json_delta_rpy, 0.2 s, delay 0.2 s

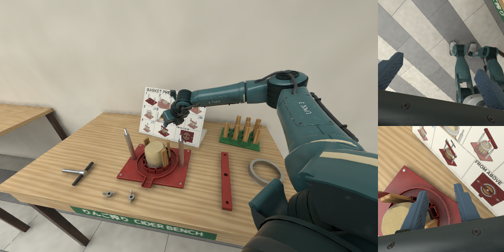R 617 -299 187, 62 3 -79, 5 -100 0, 40. L 363 327 392, -1 -1 -100, -15 -99 1, 110. Base. Head -35 34. Camera 102 -51 551, 68 -48 -56, -58 -82 0

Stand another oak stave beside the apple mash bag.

{"right": {"position": {"x": -9.8, "y": -47.7, "z": 2.0}, "rotation": {"roll": -0.3, "pitch": 0.2, "yaw": -7.3}}}
